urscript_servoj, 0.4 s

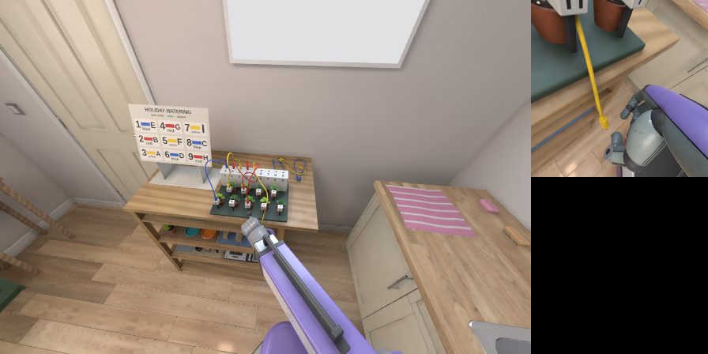R joints -48 75 29 -24 -72 117, 454 353 851, 2 34 -94, 52 -80 -28, 9, tips 18 28 104, 18 68 105, 6 36 87, -8 31 78, -18 32 70. Torso joints 700. Base. Head 18 43. Camera 34 199 1686, 70 23 -68, 31 -95 0
servoj([-0.8359, 1.3094, 0.029, -0.4132, -1.2650, 2.0396])
rq_move(230)
set_thumb([0.018, 0.028, 0.104])
set_index([0.018, 0.068, 0.105])
set_middle([0.006, 0.036, 0.087])
set_ring([-0.008, 0.031, 0.078])
set_little([-0.018, 0.032, 0.070])
set_torso([0.700])
set_base([0.000, 0.000, 0.0000])
set_head([0.3201, 0.7437])

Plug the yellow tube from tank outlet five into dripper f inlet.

servoj([-0.8351, 1.3092, 0.040, -0.4147, -1.2653, 2.0390])
set_index([0.017, 0.068, 0.105])
set_middle([0.006, 0.036, 0.086])
set_little([-0.017, 0.032, 0.071])
